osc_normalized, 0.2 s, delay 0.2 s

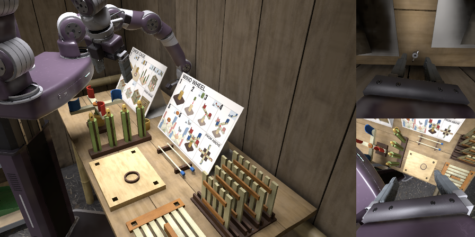R 334 -116 447, 2 32 -95, 93 -36 -10, 94. L 469 440 52, -1 0 -100, -50 86 0, 46. Base. Camera 637 -858 747, -13 85 -51, 99 15 -1

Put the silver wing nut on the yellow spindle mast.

[0.000, 0.000, 0.000, 0.000, 0.000, 0.000, -1.00, -0.004, 0.005, -0.046, 0.000, 0.000, 0.000, 0.03, 0.000, 0.000, 0.000]
